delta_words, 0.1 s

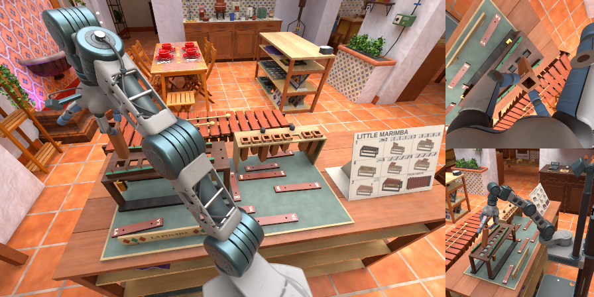R -323 327 445, -18 97 15, -12 -17 98, 33, tips 0 -13 157, 126 0 136, 0 39 158, -126 0 136. Base. Head -8 43. Camera 726, 0 68 73, 100 0 0

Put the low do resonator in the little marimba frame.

R left 21 down 11 near 3 tipleft 1 close 15t500507497i500500500m500488496r500500500 B500500500
